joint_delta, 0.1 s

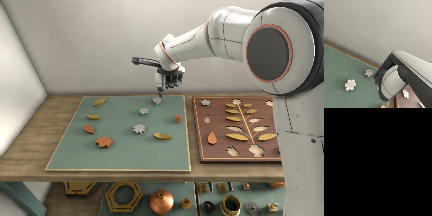R joints -35 27 92 -32 32 41, 654 393 82, -3 13 -99, 99 10 -2, 0, tips 30 63 114, 24 68 177, 9 62 106, -14 57 94, -32 55 85. Torso joints 377. Base. Camera -35 213 605, 74 19 -65, 22 -97 -4

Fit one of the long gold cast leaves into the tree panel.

R449541450431517666500t500500500i500499500m500499500r500500501l500500500 B500500500
